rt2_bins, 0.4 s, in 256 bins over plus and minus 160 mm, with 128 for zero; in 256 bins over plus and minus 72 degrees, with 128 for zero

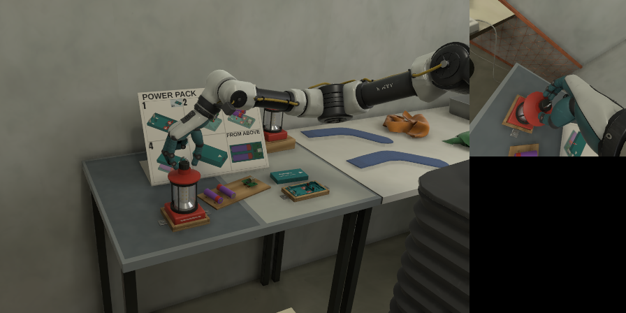R 483 -581 175, 0 0 -100, 99 -16 0, 36, tips 15 21 124, 24 72 125, 6 72 125, -10 40 66, -21 39 60. Base. Camera 896 352 658, -47 -78 -41, -86 50 4

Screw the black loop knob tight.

0 129 127 128 128 128 128 160 128 128 128 128 128 128 128 128 128 128 128 128 128 128 128 128 128 128
